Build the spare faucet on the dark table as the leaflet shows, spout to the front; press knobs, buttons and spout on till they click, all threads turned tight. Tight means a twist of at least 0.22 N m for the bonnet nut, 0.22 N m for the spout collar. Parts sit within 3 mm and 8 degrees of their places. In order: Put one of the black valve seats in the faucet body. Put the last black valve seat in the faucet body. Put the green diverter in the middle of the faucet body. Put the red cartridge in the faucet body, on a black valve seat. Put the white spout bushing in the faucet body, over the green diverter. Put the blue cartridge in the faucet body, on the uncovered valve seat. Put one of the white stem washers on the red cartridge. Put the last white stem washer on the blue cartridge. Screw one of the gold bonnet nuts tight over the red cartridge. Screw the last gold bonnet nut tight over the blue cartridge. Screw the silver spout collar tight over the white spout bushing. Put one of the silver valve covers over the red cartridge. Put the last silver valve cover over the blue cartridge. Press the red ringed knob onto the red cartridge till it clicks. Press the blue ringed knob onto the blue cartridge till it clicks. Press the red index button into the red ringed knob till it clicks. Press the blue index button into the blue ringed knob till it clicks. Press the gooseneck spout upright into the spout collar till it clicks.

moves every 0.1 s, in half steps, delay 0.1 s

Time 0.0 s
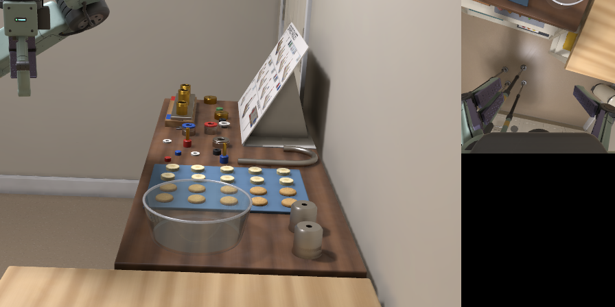C520 R411576536500600500528500404120e419550619

hold
B503498503
B510493509
B519485519
B529478528
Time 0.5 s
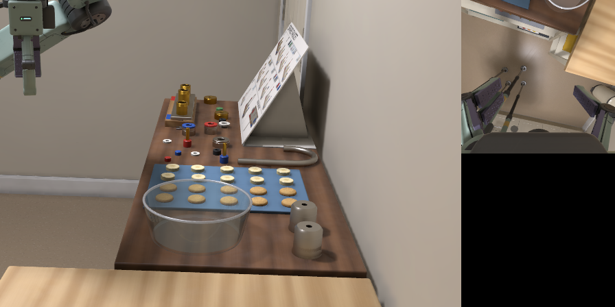C520 R414576537500600500530500404120e420550620

B539471537
B546466544
B550463548
B554461551
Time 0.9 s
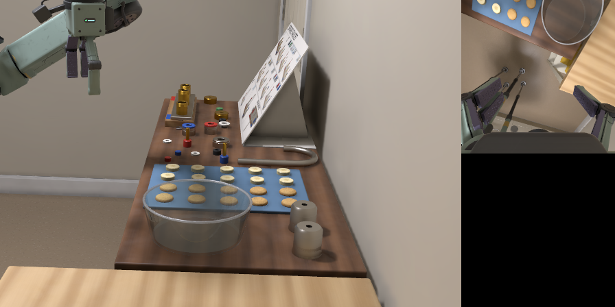C520 R440576545500600500540500408120e435550626

B554462551
B553463550
B549465547
B543469541
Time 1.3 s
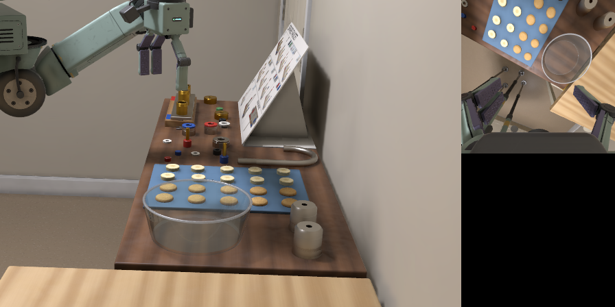C520 R473576559500600500553500415120e456550639

B535474535
B527480526
B517487517
hold
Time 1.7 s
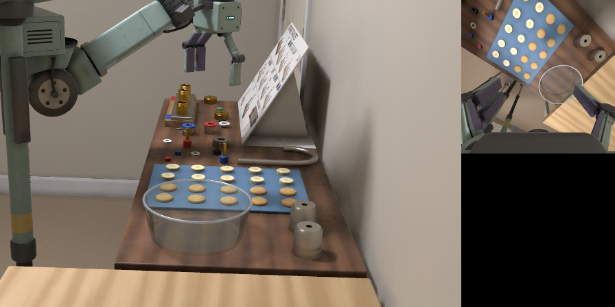C520 R493576571499600500560500420120e470550651

hold
hold
hold
hold
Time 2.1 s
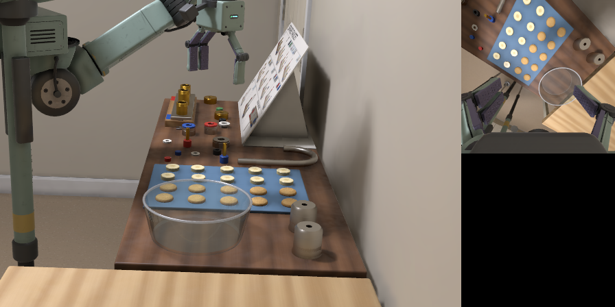C520 R493576572500600500561500421120e471550652

hold
hold
E498501
E481507
E452518
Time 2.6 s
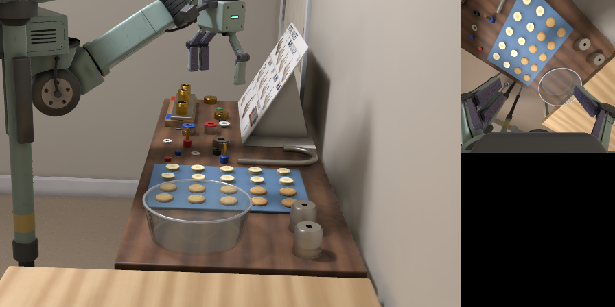C520 R493576572500600500561500421120e471550652

E420530
E399539
E398539
E420531
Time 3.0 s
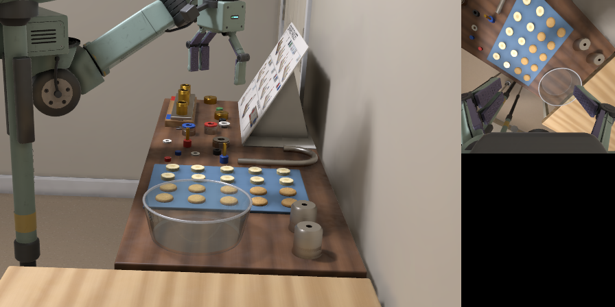C520 R493576572500600500561500421120e471550652

hold
hold
hold
hold
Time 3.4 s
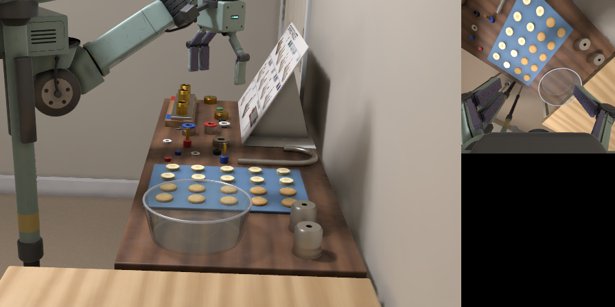C520 R493576572500600500561500421120e471550652

hold
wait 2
R503510516500498500460
R504520535500498500460
R509534558500494500460
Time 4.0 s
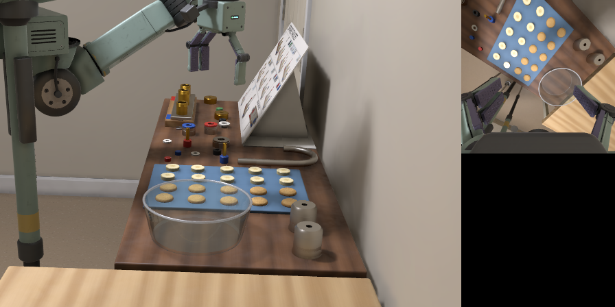C520 R494577573500600500561500421119e471551653

R511546578500492500460
R514556594500490500460
R516560605500488500460
R515562607500488500460
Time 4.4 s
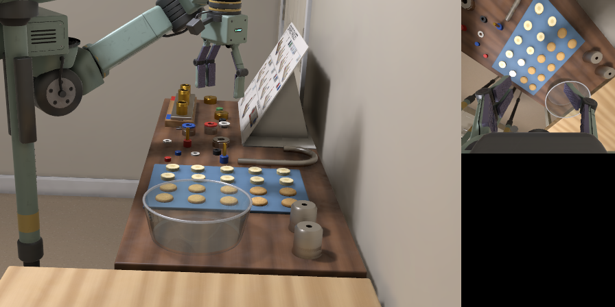C520 R496586588500600500565500424089e468557667

R515562607502488501460
R514562605502488501462e440526579
R515562607502488501500e432516572
R516564610500488500500e431526569
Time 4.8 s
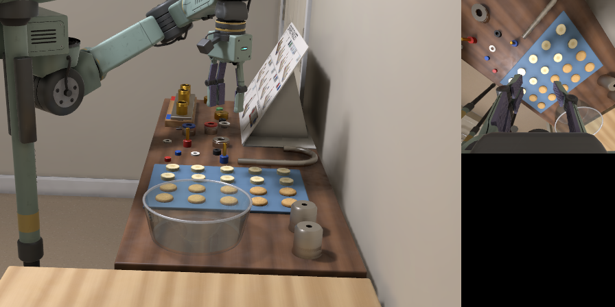C520 R499599609500600500571500430052e458566685

R515564607500488500500e432524561
R515562601500488500500e431512550
R513560596502490501500e440518543
R511554578502494501500e459528532
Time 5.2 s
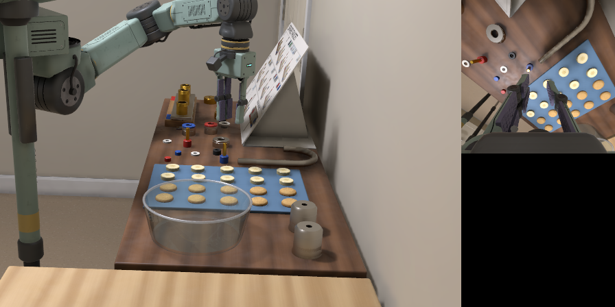C520 R502612632500600499577500437033e444570698

R508548556
R505536529501498498500
R502528513
R499516502
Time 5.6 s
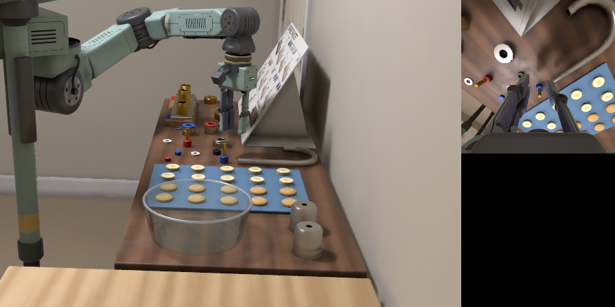C520 R504622644500600500579500439033e437576703

R500506500
hold
hold
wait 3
R485500507500482500500
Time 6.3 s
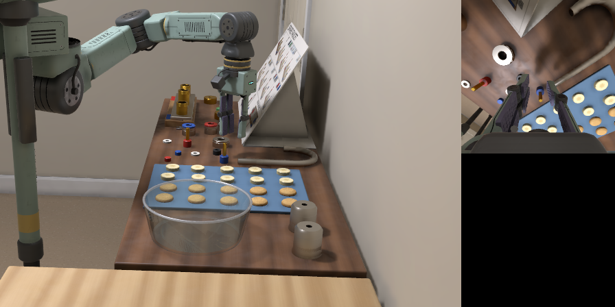C520 R504624644501600500579500439033e437577704

R469500517499462502500
R455504525499448502500
R455508526500448500500
R468516518500464500500
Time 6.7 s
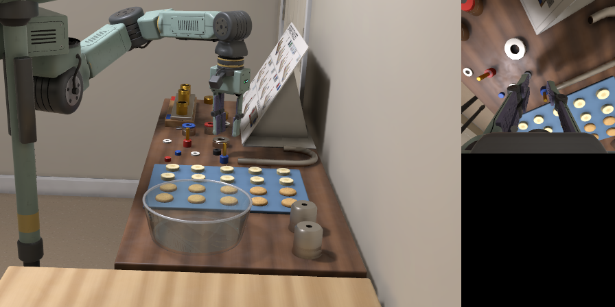C520 R498624647500600500591500458033e431576706

R484520509500482500500
hold
hold
R500500500
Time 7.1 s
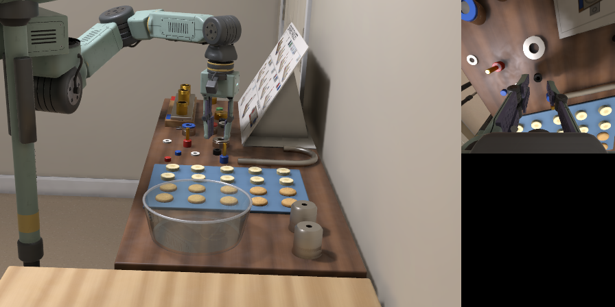C520 R494627650500600500597500475033e425576708

hold
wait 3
R500512500
R500526500
R500536500
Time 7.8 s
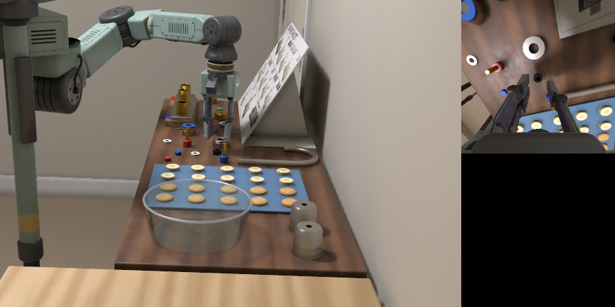C520 R494628650500600500597500474033e425576708

R500540500
R500534500
R500524500
hold
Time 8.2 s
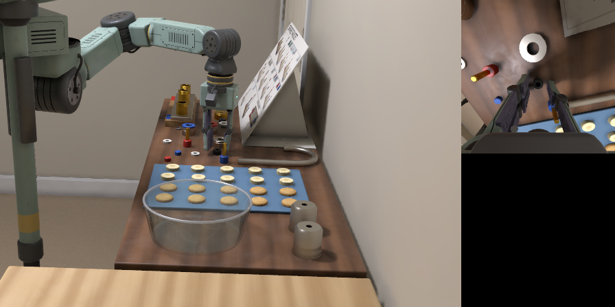C520 R494636650500600500597500474033e426580709

R500504500
hold
R500500500500500500480
hold
hold
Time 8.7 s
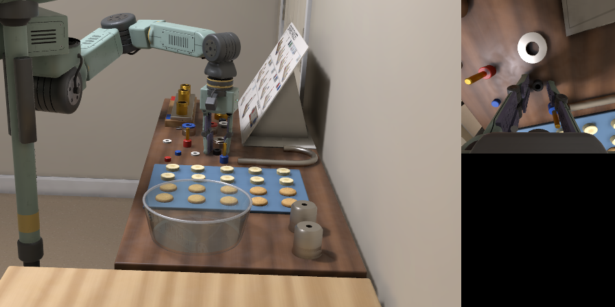C520 R494637650500600500597500474032e426580709

hold
hold
hold
hold
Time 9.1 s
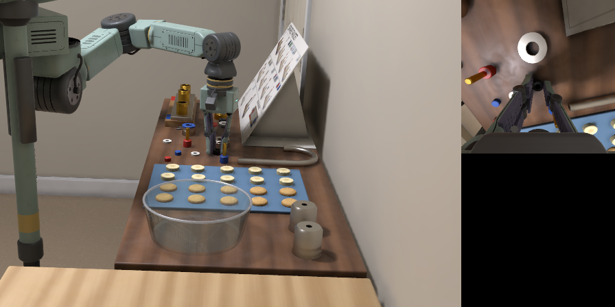C520 R494637650500600500597500474019e426580709

hold
hold
hold
R500480500
R499460502500498500500
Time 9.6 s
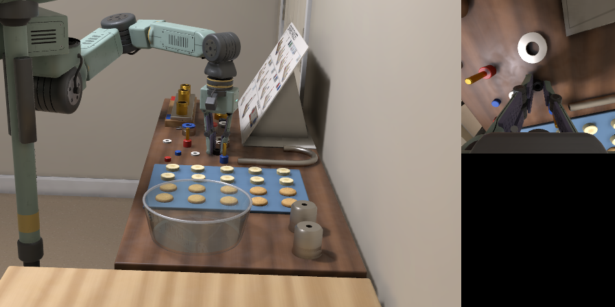C520 R494637650500600500597500474018e426580709

R495436513500492500500
R493424527500486500500
R487428544499476502500
R483442562499468502500
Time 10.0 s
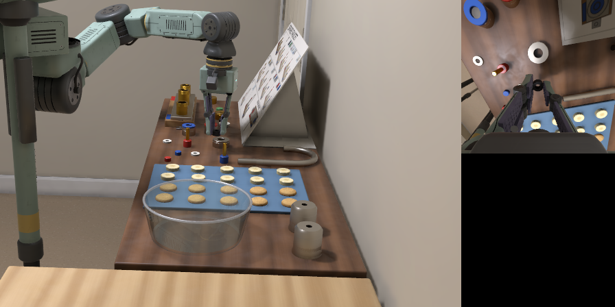C520 R493623653501600500598499481018e423575709

R478462579500460500500
R474476593502454501500
R470486604502450501500
R468492616500448500500
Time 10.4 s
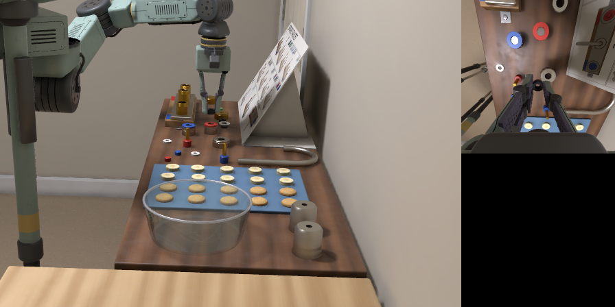C520 R488616670500600500599500511018e410571710

R466496621500450500500
R465498623502450501500
R465498623502450501500
R466498621502450501500
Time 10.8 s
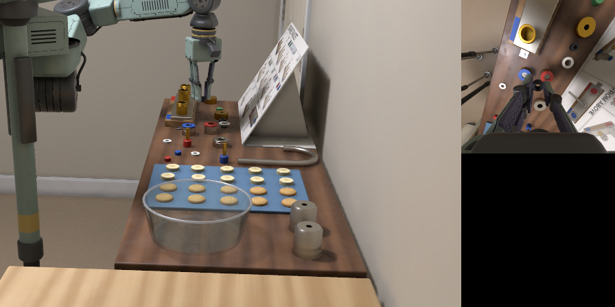C520 R481615696500600500589500546018e395572711

R466496622502450501500
R465496623502448501500
R464496625502448501500
R466496621502450501500
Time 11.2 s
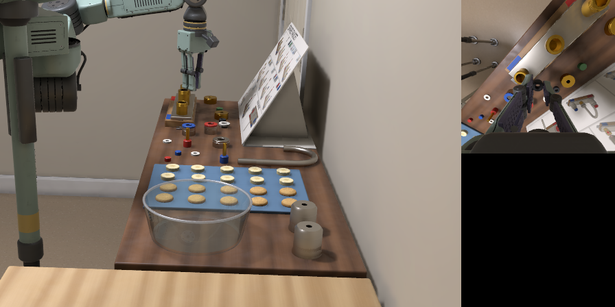C520 R475614718500600499570501572018e387572710

R467496624502452501500
R468498620502456501500
R467500618503462499500
R470504610503472499500
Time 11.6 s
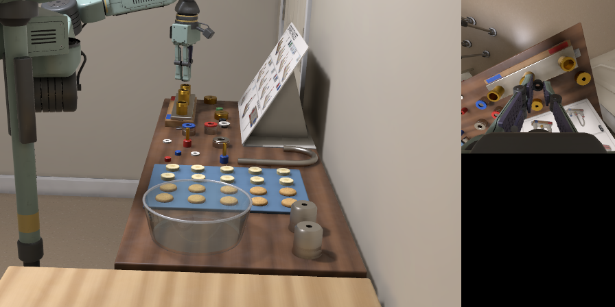C520 R467614746499600499538501593018e386572710

R478508588502482501500
R484512564502490501500
R494518536
R499520515
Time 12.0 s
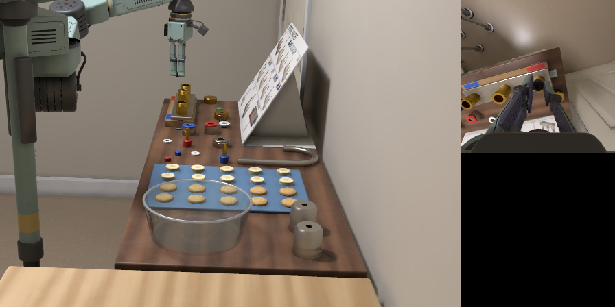C520 R462615763500600499526501597018e391573711

R503514503502500501500
hold
R501500498
hold
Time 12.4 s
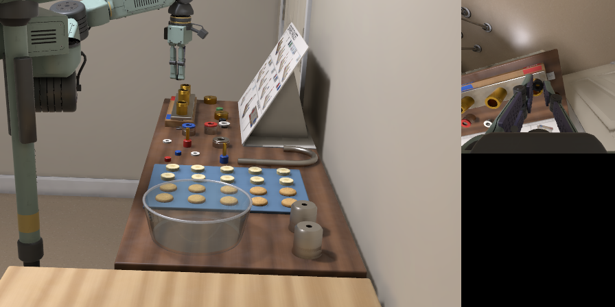C520 R462618764500600500526500597018e391575711

hold
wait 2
R510500495
R520502490
R528502487
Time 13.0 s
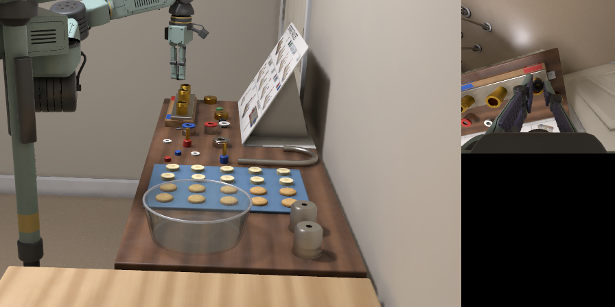C520 R463618763500600500526500597018e391574711

R526502488
R515502493
R505504498
R500510500
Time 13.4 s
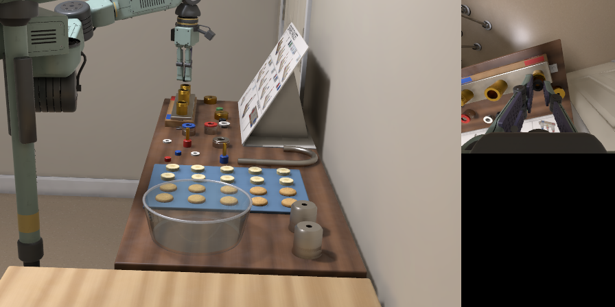C520 R467618761500600500526500597018e394574711

R500516500
R500520500
R500520500
R500512500
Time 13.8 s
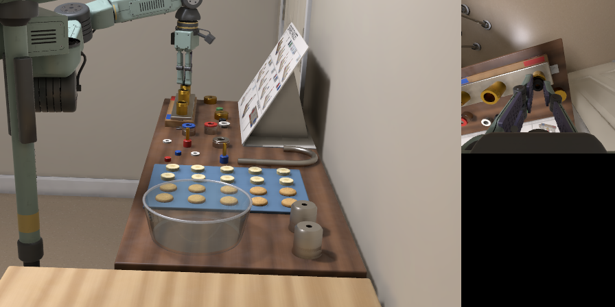C520 R467621761500600500526500597018e393576712

hold
hold
R502506501
R504504501
R501504503
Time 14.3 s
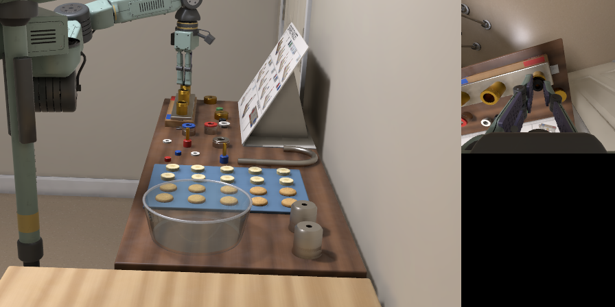C520 R467621761500600500526500597018e393576712

hold
R499504502
R497504501
R498504499
hold
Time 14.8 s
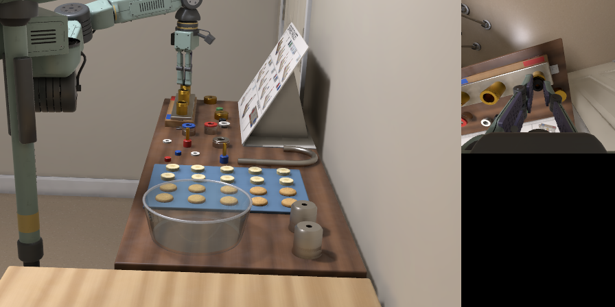C520 R467621761500600500526500597018e393576712

R501502498
R501500498
R503500499
hold
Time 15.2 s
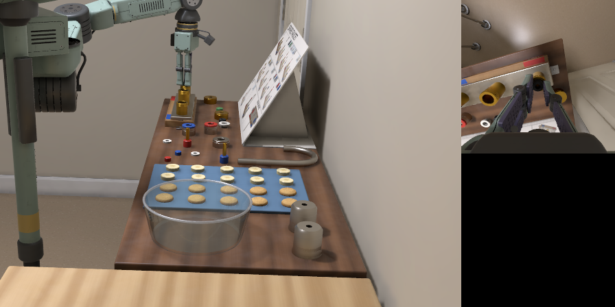C520 R467622761500600500526500597018e393576712

R504500499
R502500501
R502502501
R500504500
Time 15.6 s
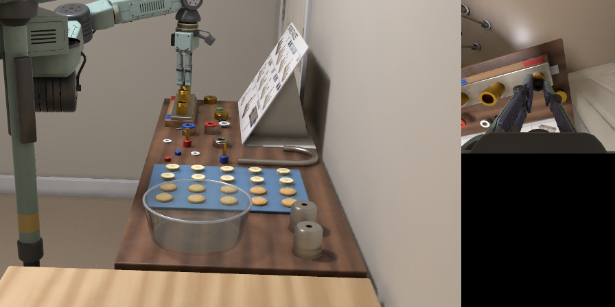C520 R467622761499600500526500597018e393576712

hold
hold
hold
R500502500500500500514
hold
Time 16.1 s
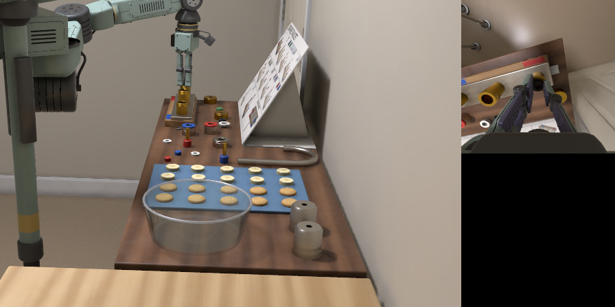C520 R467622761500600500526500597018e393576712

hold
hold
hold
hold
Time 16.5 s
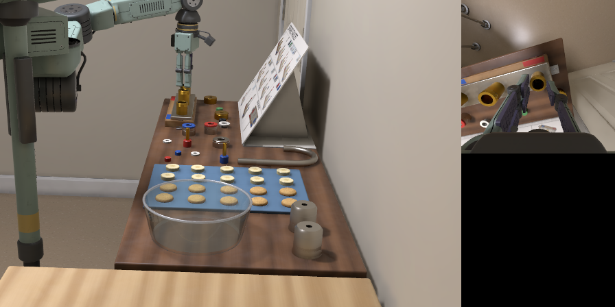C520 R467623761500600500526500597032e393577712

hold
hold
R504488495500504500500
R508476488500510500500
R521474469500530500500
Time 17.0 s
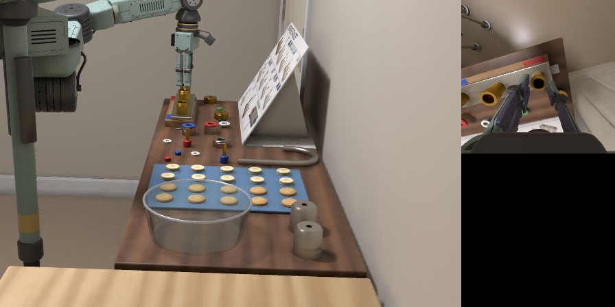C520 R468621761500600500528500596032e393576712

R536482447500552500500
R553488421500572500500
R564492408500582500500
R570496397500586500500
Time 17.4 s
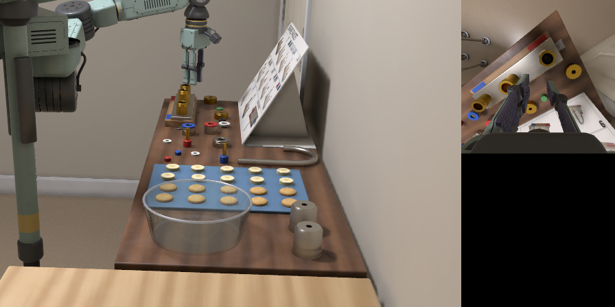C520 R476618748500600500563500578032e395574711

R570502397498586499500
R569510399498588499500
R561518411497582501500
R545532431499562502500
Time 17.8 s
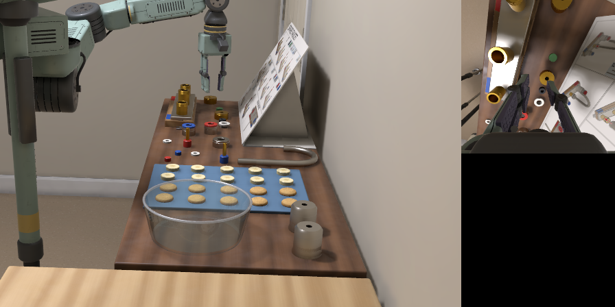C520 R490618728500600500596500527032e402575712

R532540452500542500500
R518542474498522499500
R507534492498508499500
R503520499
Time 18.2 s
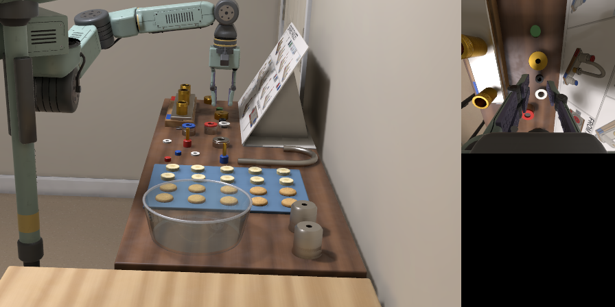C520 R496626719499600500600501500032e407579713

R500508500
hold
hold
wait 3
R501512498
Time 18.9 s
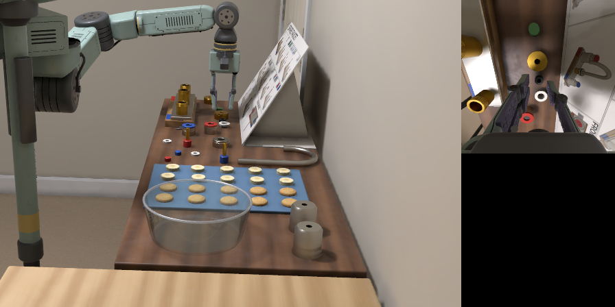C520 R496628719500600500600500500032e407581713

R502524494
R503534492
R502534494
R501530496
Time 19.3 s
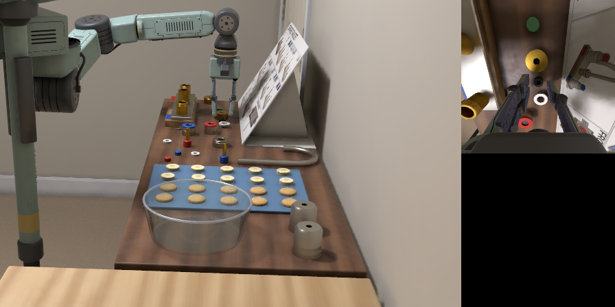C520 R496633718500600500600500500032e407583713

R501524498
R500512500
hold
hold
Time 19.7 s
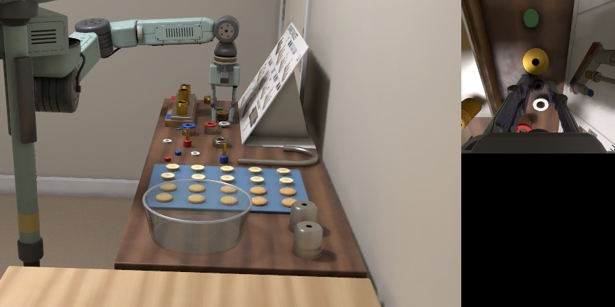C520 R496637718500600500600500500032e407585714

R500500500501500498481
hold
R500500500500500500500
hold
hold
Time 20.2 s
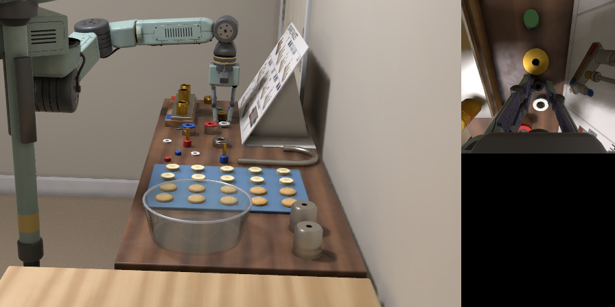C520 R496637718500600500600500500021e406585714

hold
hold
hold
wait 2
R500482500500498500500
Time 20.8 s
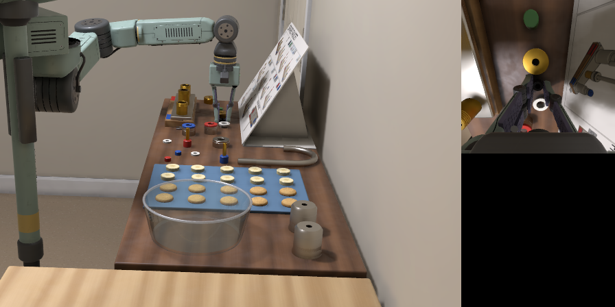C520 R496637718500600500600500500018e407585714

R496462499500490500500
R484442498500470500500
R468434495500448500500
R448436492500428500500
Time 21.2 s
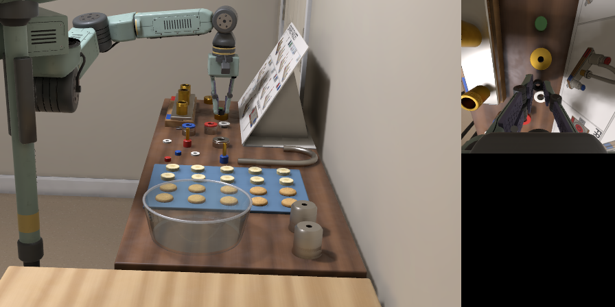C520 R494628717500600500599500514018e406582713

R434448489498418499500
R424462488498412499500
R415470487497408501500
R414478487499410502500
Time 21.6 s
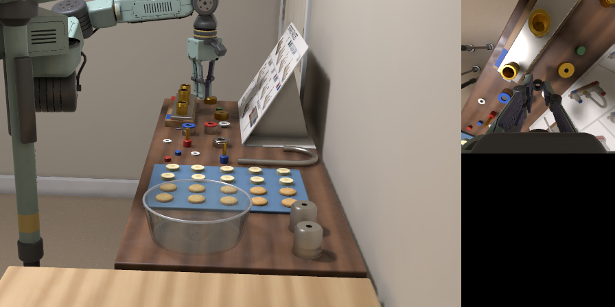C520 R480618715501600501574499567018e393573711

R417484488499418502500
R427492489499436502500
R444500491497460501500
R470512496498480499500
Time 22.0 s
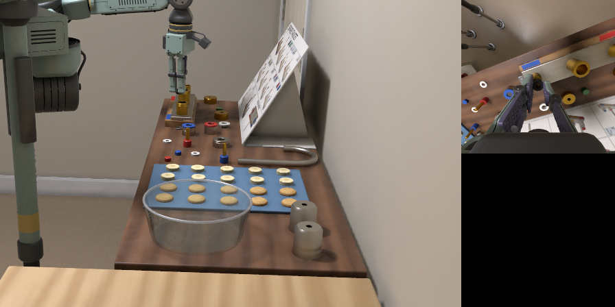C520 R464615713500600501531499595018e376568706

R488518498
R498514499
hold
hold
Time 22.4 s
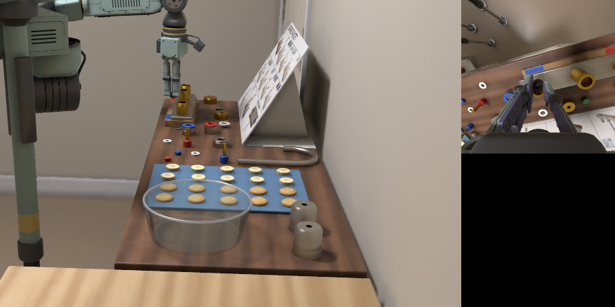C520 R462618712501600500526500597018e372568705

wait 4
R511502498
R524502493
R531502492
R528502493
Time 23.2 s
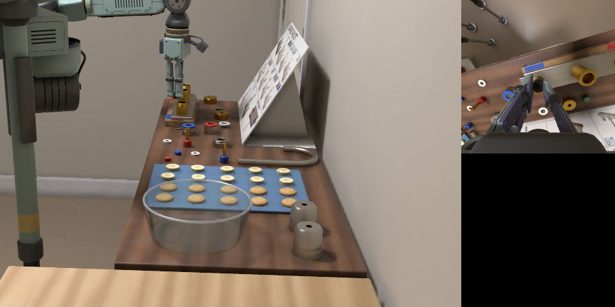C520 R465618711500600500526500597018e374568706

R518502496
R507504498
R500508500
R500516500
